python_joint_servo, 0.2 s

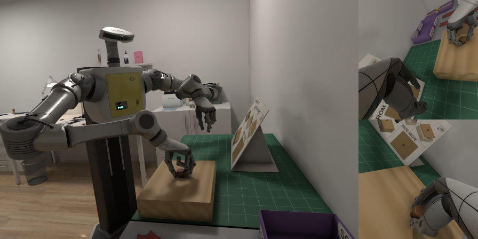R joints 45 60 -59 124 51 -54 26, 583 -157 79, 3 0 -100, 67 75 2, 19, tips 16 32 133, 27 67 135, 7 67 135, -11 47 60. L joints 53 55 -58 142 40 -86 69, 523 116 173, 0 0 -100, -93 36 0, 17, tips 15 -27 134, 16 -75 135, 7 -46 79, -11 -43 71. Torso joints 691. Base. Camera 1052 -712 430, -62 76 -21, 78 62 -8
right.servo_j([0.792, 1.045, -1.032, 2.156, 0.893, -0.934, 0.459])
right.gripper.move(0.019)
right.move_thumb(0.016, 0.032, 0.133)
right.move_index(0.027, 0.067, 0.135)
right.move_middle(0.007, 0.067, 0.135)
right.move_ring(-0.011, 0.047, 0.060)
left.servo_j([0.918, 0.963, -1.015, 2.472, 0.701, -1.499, 1.212])
left.gripper.move(0.017)
left.move_thumb(0.015, -0.027, 0.134)
left.move_index(0.016, -0.075, 0.135)
left.move_middle(0.007, -0.046, 0.079)
left.move_ring(-0.011, -0.043, 0.071)
torso.move(0.691)
base.move(0.000, 0.000, 0.000)

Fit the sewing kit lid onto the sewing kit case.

right.servo_j([0.794, 1.047, -1.030, 2.159, 0.896, -0.936, 0.460])
right.gripper.move(0.020)
right.move_thumb(0.016, 0.031, 0.133)
right.move_index(0.027, 0.068, 0.135)
right.move_middle(0.007, 0.069, 0.135)
left.servo_j([0.918, 0.963, -1.014, 2.473, 0.701, -1.500, 1.213])
left.move_middle(0.007, -0.047, 0.079)
